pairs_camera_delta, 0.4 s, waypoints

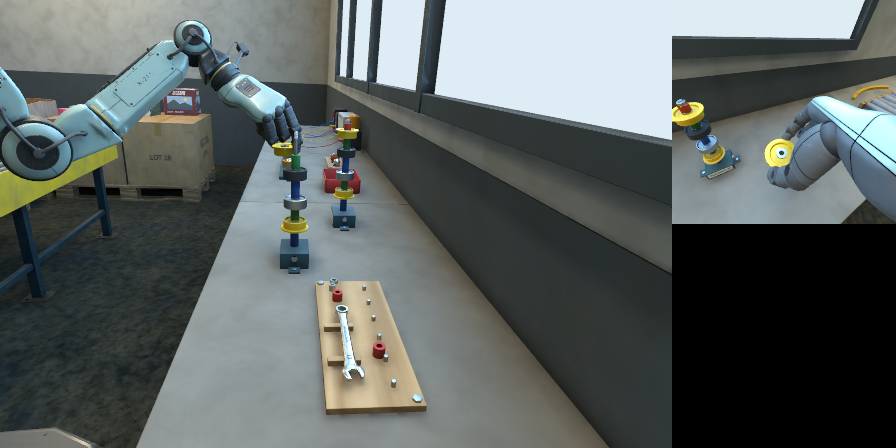R -113 -177 907, 27 69 66, 77 26 -59, 33, tips 20 20 149, 20 90 150, 8 54 76, -13 52 67. Camera 394, 5 -94 -35

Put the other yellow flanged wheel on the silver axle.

position x=+28 y=-43 z=-97 rotation rx=-1.2 ry=+0.6 rz=+0.8 grip=-15 thumb thumb_x=+1 thumb_y=+18 thumb_z=-3 index index_x=+2 index_y=-17 index_z=-3 middle middle_x=+0 middle_y=+0 middle_z=+0 ring ring_x=+0 ring_y=+0 ring_z=+0
